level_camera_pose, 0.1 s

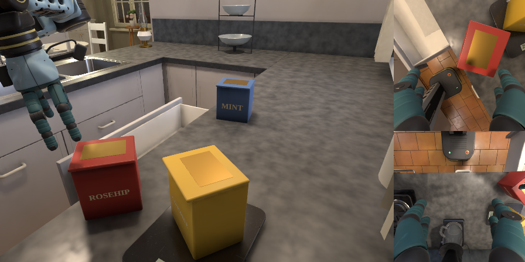R -323 87 160, 0 100 0, 52 0 85, 112, tips 19 -66 131, 19 66 131, -19 66 131, -19 -66 131. L -256 200 424, 14 99 8, 48 0 -87, 112, tips 19 75 126, 19 -75 126, -19 -74 126, -19 74 126. Camera 1283, -1 46 89, 100 2 0
R419522290500600500552500585112t500500500i500500500m500500500r500500500 L436550356514599508548500413112t500500500i500500500m500500500r500500500

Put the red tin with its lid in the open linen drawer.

L437553350544589515533499406112
